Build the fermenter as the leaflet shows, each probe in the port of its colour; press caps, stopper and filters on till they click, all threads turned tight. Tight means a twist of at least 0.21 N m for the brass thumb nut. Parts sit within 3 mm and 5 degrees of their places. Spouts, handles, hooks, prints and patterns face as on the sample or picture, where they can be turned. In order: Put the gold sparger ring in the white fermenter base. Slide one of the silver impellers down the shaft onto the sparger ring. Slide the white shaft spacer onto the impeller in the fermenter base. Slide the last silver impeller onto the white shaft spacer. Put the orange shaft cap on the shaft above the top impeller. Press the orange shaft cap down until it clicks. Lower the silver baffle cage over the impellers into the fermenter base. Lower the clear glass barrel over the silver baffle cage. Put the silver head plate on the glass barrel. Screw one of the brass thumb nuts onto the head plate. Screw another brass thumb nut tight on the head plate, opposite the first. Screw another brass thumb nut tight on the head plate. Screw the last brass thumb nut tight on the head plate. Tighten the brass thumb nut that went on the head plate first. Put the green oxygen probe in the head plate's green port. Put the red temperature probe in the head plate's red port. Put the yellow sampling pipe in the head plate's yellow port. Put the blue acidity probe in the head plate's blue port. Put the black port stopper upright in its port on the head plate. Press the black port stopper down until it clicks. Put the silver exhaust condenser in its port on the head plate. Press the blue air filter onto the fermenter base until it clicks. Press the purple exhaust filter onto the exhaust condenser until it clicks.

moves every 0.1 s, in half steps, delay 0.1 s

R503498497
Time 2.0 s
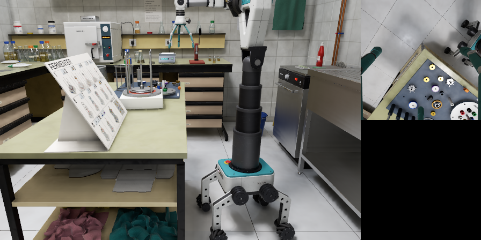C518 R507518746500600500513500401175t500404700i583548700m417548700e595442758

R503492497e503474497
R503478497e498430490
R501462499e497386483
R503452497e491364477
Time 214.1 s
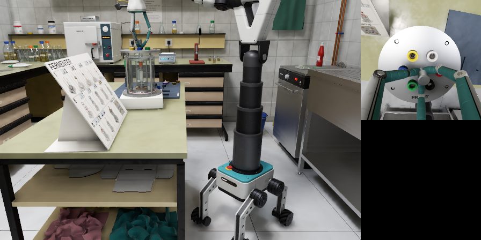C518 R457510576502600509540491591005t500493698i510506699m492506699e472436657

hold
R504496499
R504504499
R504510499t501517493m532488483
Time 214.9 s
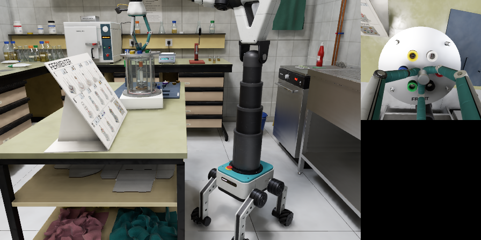C518 R457513576502600509540491591005t500493699i510506700m493506698e472438657

Rt501516494
Rt501516494m532488484
Rt501516494
Rt501516494
Rt501516494
R504500501t501508497i481491492m517494493
Rt500501500i500500501m501500500
Rt500499500i501500500m499500500
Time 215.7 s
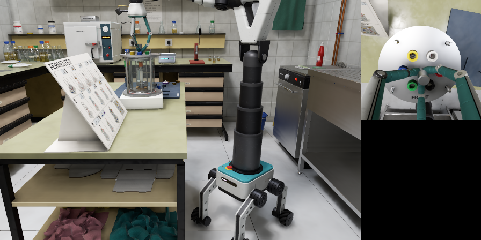C518 R457514576502600509540491591006t500493699i510506700m492506699e472438657

Rt500498500i501501500m499501500
R503500500i501501499m499501499
Rt500498500i501501500m498501500
Rt500490500i507504499m492504500
Rt500488500m491505500
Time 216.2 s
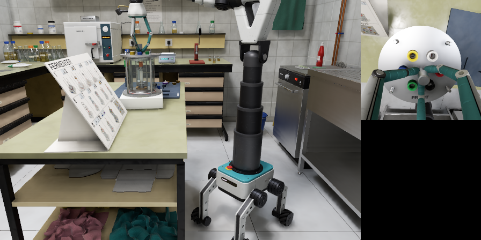C518 R457515576502600509540491591011t500490699i513507700m490507699e472438657

Rm493503500
Ri502501500
hold
hold
hold
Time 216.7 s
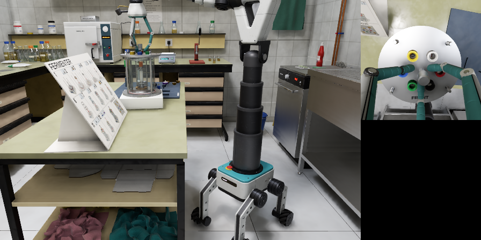C518 R457515576502600509540491591030t500478699i519511699m481511699e472438657

hold
R503498500
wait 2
R503484500
R503468500t500496500i503502500m497502500
R503434500
R504410504500498500500
R513402524499490499500i501500500
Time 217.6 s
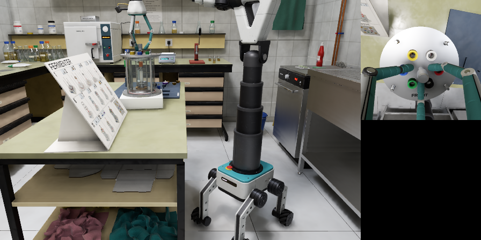C518 R457511576502600509540491591036t500475699i521512699m479512699e472437657

R519418552499478499500e512474554
R531464589497464497500e518494596
R537512617497454497500
R541550632499448496500
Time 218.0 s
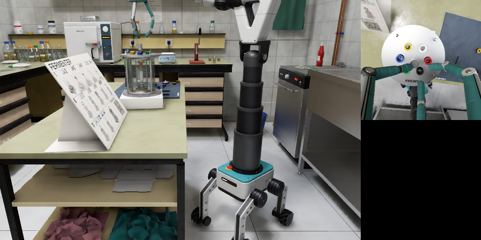C518 R459498583502600508531492595038t500474699i522513699m479513699e474432664

R542566638497444494500
R544570638497444494500
R544572638496442496500
R547572638497444497500
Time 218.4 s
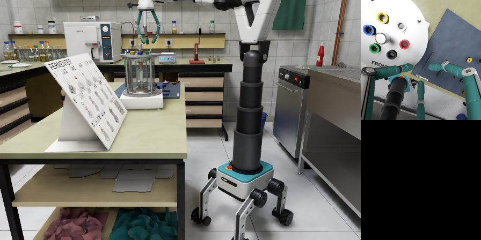C518 R465507604502600507501493600038t500474699i522513699m479513699e480439687

R546570637497444497500
R546570637497444497500
R544570638497442497500
R544572638497442497500
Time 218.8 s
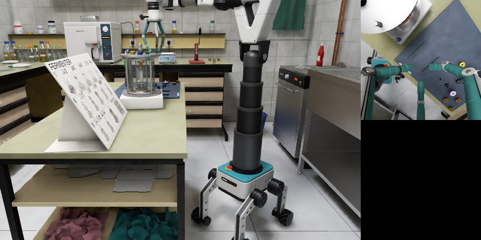C518 R472519627501600505469496595038t500474699i522513699m479513699e494448709

R544572638497442497500e642542613
R544572635499444499500e646538600
R544572635499444499500e654538588
R544572635499444499500
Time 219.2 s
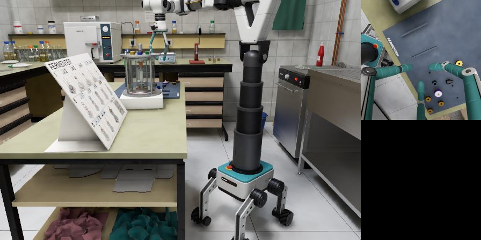C518 R479531649501600503441498580038t500474699i522513699m479513699e515454728

R546574637499442499500
R544574638497442500500
R543574637497442500500e653502540
R543574637497444500500e640496528
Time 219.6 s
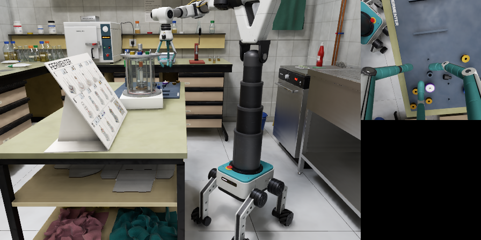C518 R486544671501600502418500558038t500474699i522513699m479513699e540457739

R541576632497444500500e625496518
R539572624497448500500e601494508
R534566608499454501500e578494503
R525552580500466500500
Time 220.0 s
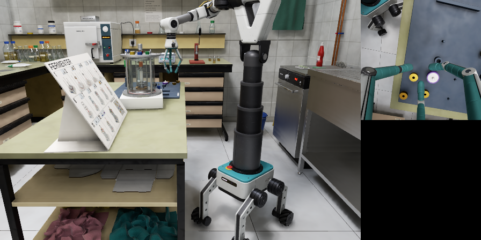C518 R493556693501600500405501530038t500474699i522513699m479513699e562456742

R516540552501476501500e517488500
R509522525e499490499
Re494488500
hold
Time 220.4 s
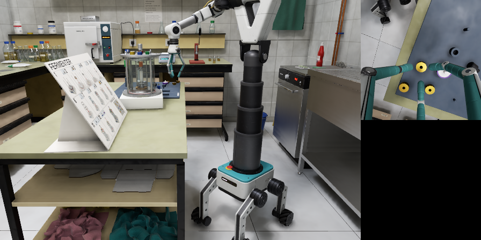C518 R496564704500600500401500514038t500474699i522513699m479513699e568455743

R500498497500500500500
hold
hold
R499512496
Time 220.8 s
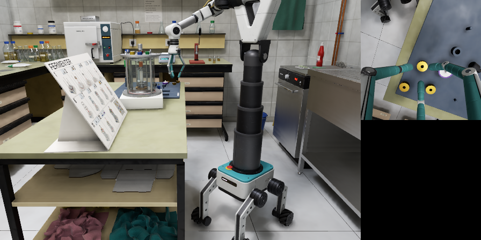C518 R496564705500600500401500514038t500474699i522513699m479513699e568453743

R499526496500498500500
R496546496e476522499
R494554497e475530498
R496550496500498500500
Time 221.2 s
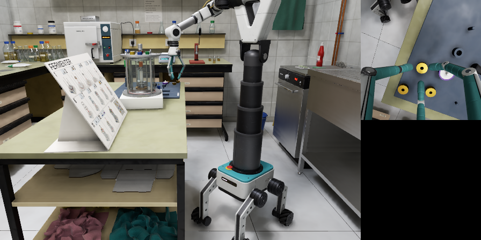C518 R496568705500600500401500513038t500474699i522513699m479513699e566454743

R500538497
R500522497
hold
hold
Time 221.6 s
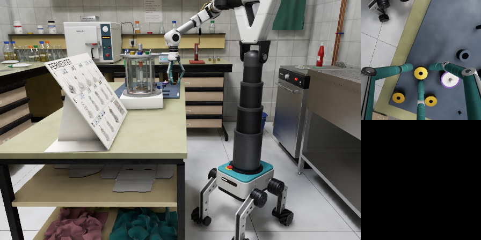C518 R496576704501600500401501513038t500474699i522513699m479513699e563458742

Rt500502500i498499500m501499500
Rt500507500i496498500m506496500
Rt500509500m503498500
Rt500504500i496498500m503498500
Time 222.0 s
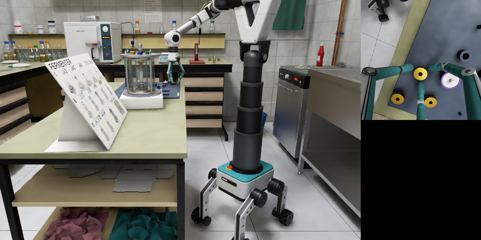C518 R495576704500600500401500512034t500477699i520512699m480511699e563458742

Rt500499500i496498500m503498500
Ri496498500
Rt500499500i499500500m500501500
Rt500507498i492496497m507496497
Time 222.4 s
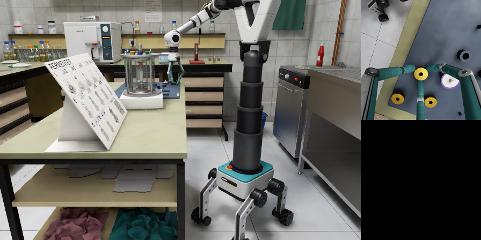C518 R495576704500600500401500512026t500480699i517510700m483509699e563458742

Rt500514496i484491494m516491494
Rt500518494i478487491m522488491
hold
hold
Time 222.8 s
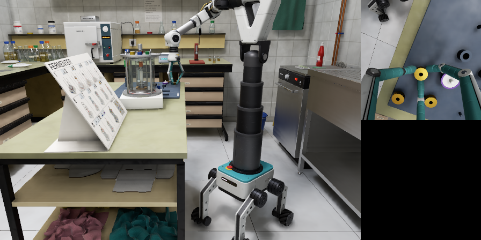C518 R496576704500600500401500513022t500483698i515509699m485509698e563458742

Rt500515495m520488492
hold
R499498496i479488491
hold
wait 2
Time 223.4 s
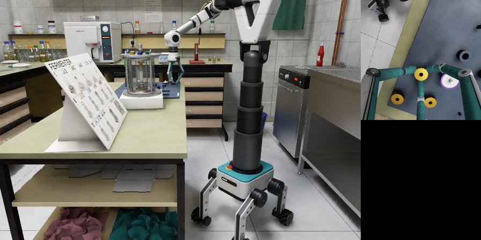C518 R495576704500600500401500512021t500484698i515509699m485509698e563458742

R500496497
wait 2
R500488489500498500500
R497476477500494500500i478489492
R489456451500488500500e476492499
R482440424500480500500e459494496
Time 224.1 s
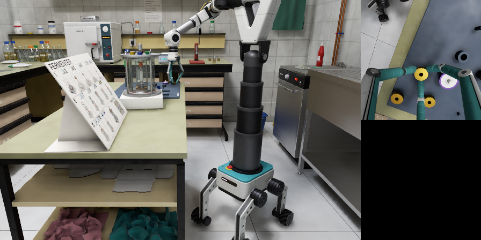C518 R495575703500600500401500512021t500484698i515509699m485509698e562457742

R474424394501474499500e438496495
R470416376500468497500e415494490
R468410366500466497500e398498482
R468410363500464497500e391498478
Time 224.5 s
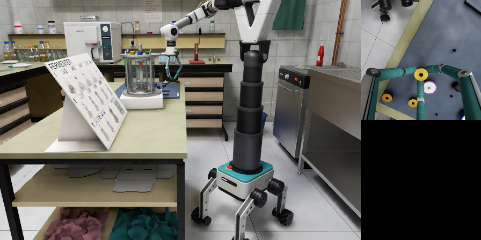C518 R491564689501600500400501499021t500484698i514509699m484509698e554456742

R468410363499464499500e384498468
R467412362499464499500i479488491m522489491e376494461
R467414362497464497500e372492451
R468414360499464496500e366490440
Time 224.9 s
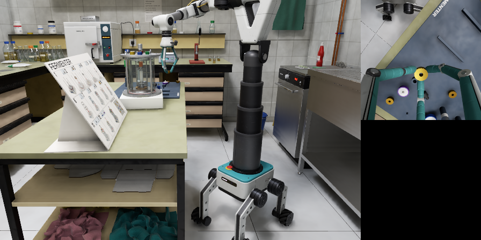C518 R486550668502600500402502479021t500484698i515509699m484509698e535456737

R468414360499464496500e367490427
R470414362499464499500
R470412362499464499500
R470414362499464499500
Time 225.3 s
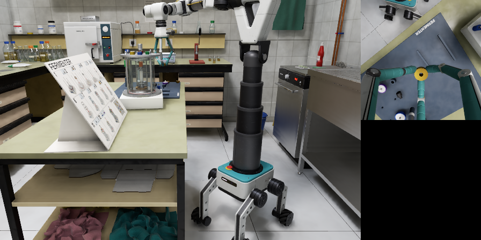C518 R480537645504600500409503459021t500484698i515509699m485509698e513454726

R470414362499464499500
R468414360497464497500
R470414362496464499500
R471414363496464499500
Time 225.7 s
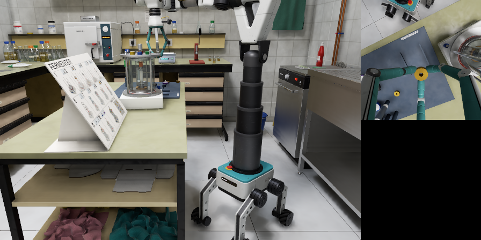C518 R474523623505600500419504442021t500484698i515509699m485509698e493448708

R474422372497466500500
R477434383497470500500e448464396
R485462413497476500500
R489486442497484500500
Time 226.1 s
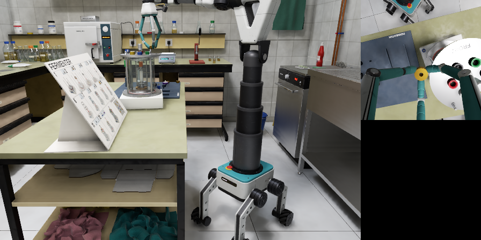C518 R469510602506600500432504427021t500484698i515509699m485509698e481442689

R497500472
hold
hold
hold
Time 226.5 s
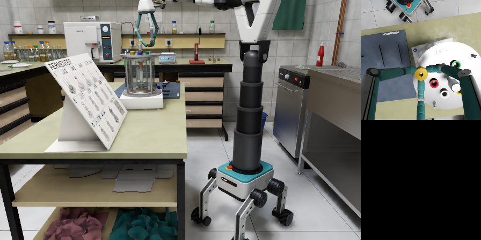C518 R467509594507600499437503422021t500484698i515509699m485509698e478440682

hold
Rt500514496i478489491
hold
R506498503
hold
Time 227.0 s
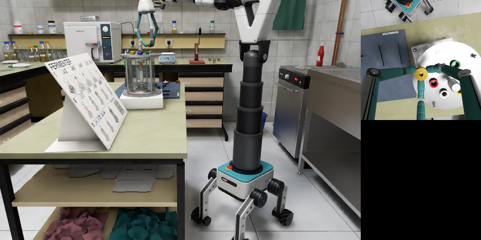C518 R467509594506600499437503422021t500484698i515509699m485509698e478440682

hold
hold
hold
R506500500501492504500
R507502501502486507500
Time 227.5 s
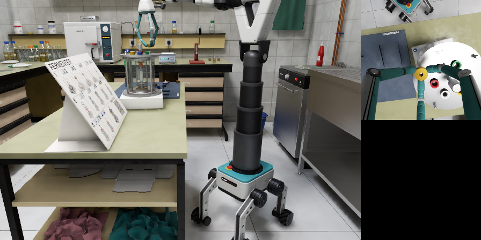C518 R468509594506600499437503422021t500484698i515509699m485509698e478440683

R510506501502478510500
R510510501500476511500
R507516501500482508500
R506518500
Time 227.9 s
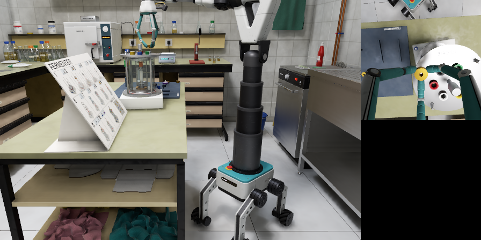C518 R468510595502600500445501417021t500484698i515509699m485509698e478440683

R503522500501496501500
R503522500
hold
hold
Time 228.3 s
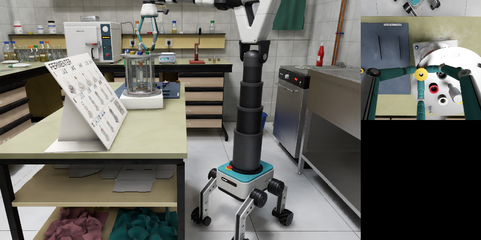C518 R468514595500600500449500414021t500484698i515509699m485509698e478441683

hold
hold
R504498499500510500500
R504498499500524500500
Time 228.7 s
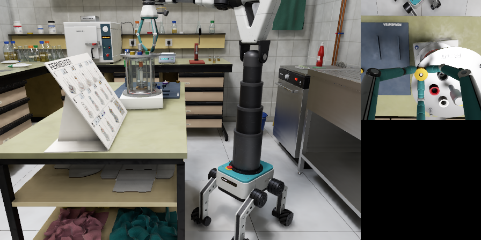C518 R468515595500600500449500414021t500484698i514509699m484509698e478442683

R504498499500550500500
R504498499500576500500e503494506
R504498499500604500500
R504498499500626500500
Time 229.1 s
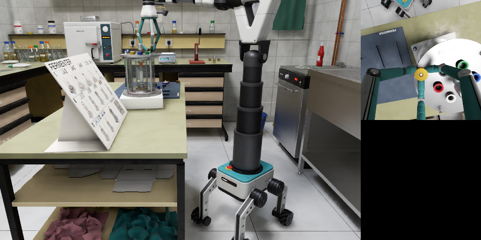C518 R468515595500600500426501432021t500484698i515509699m485510698e478442683

R503498497500640500500
R503498497501646501500
R503498497501648501500e501496504
R503498497501648501500
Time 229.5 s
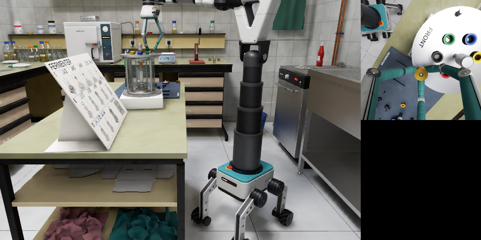C518 R468515595500600500400500502021t500484698i515509699m485510698e478441682

R501498499500648500500
R501498499499648501500
R501498499499648501500e503500506
R501498499500648500500
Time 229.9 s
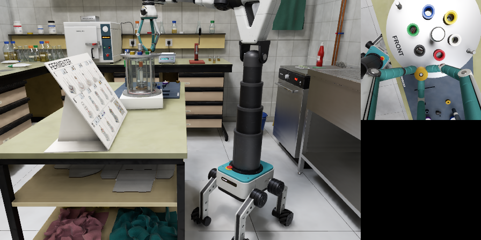C518 R468515594500600500434500575021t500484698i515509699m485510698e478441682

R501498499500648500500
R501498501500648500500i477490491m521487491
R501498501500648500500e503498506
R501498501500646500500
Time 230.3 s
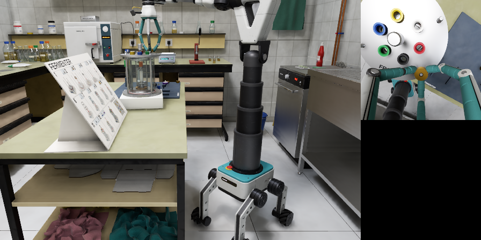C518 R468515594500600500510500599021t500484698i515509699m485509698e478441682

R501498501500648500500
R503498503500648500500e504494507
R504498501500648500500
R504498501500648500500
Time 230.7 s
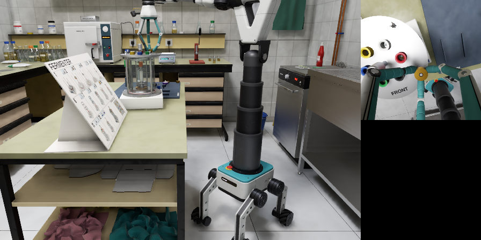C518 R467515595500600499580500560021t500484698i514510699m484509698e478440683

R504498501500648500500
R504498501500648500500
R504498501501648499500e501500504
R506498500501648499500
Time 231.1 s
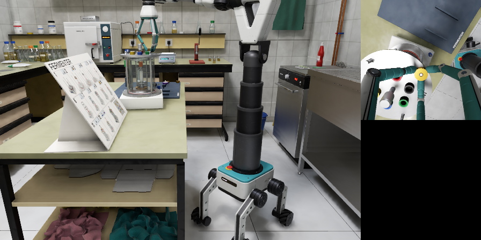C518 R467515595500600499598500482021t500484698i514510699m484509698e478439683

R506498500501646499500
R506498500500644500500e503496506
R506498500501632501500
R506498500501616501500
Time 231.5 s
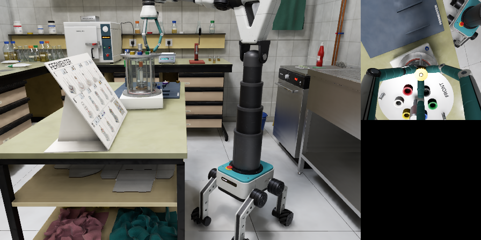C518 R468516595500600500555500416021t500484698i514510699m484509698e478439683

R506498500500586500500
R506498500500560500500t500513496i479489491m522489491
R506498500500532500500
R504498499500516500500
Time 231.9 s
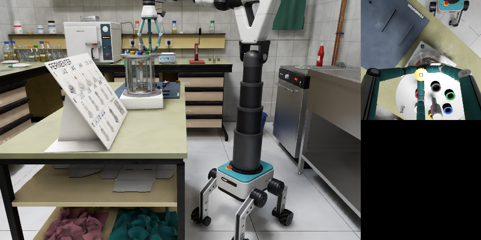C518 R468516595500600500510500400021t500484698i514510699m484509698e478438683

hold
hold
hold
Rt500510497i484492494m517491494
Rt500503499i494497498m506497498
